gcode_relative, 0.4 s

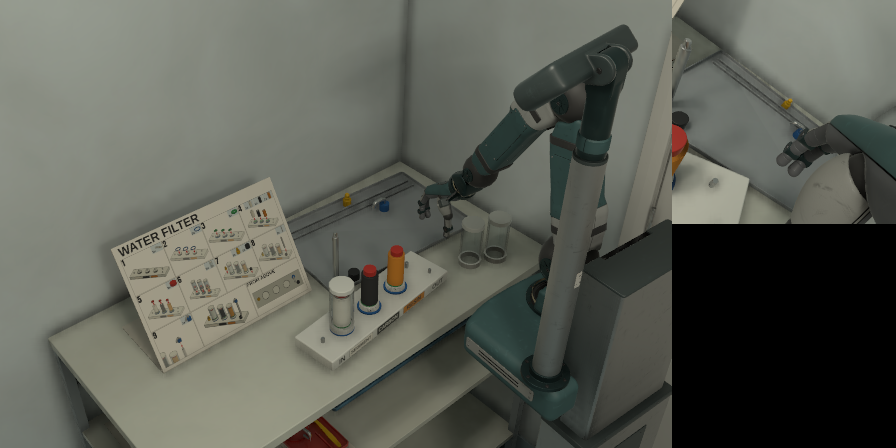R 447 -4 184, 0 4 -100, 99 -11 -1, 72, tips 15 3 124, 24 90 126, 7 90 125. Base. Camera -696 1084 1378, 65 -46 -61, -58 -81 -1

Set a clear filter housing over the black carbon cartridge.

G91 G1 X-0.2 Y-88.1 Z-8.1 A-1.2 B0.2 C-10.9 S72.2
